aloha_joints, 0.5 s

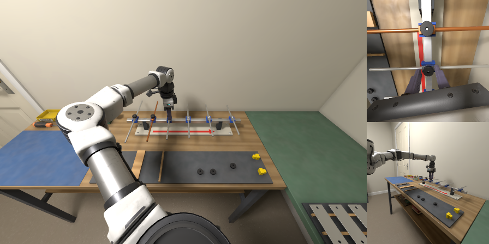R joints -49 106 95 82 73 87 -133, 816 78 913, 0 -1 -100, 98 20 0, 33. Torso joints 569. Base. Head 0 42. Camera 254 0 1367, 74 0 -67, 0 -100 0
[-0.863, 1.847, 1.662, 1.436, 1.274, 1.516, -2.320, 0.30, 0.569, 0.000, 0.000, 0.000, 0.002, 0.731]

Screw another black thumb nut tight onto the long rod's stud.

[-0.862, 1.858, 1.673, 1.438, 1.265, 1.505, -2.464, 0.15, 0.569, 0.000, 0.000, 0.000, 0.002, 0.731]
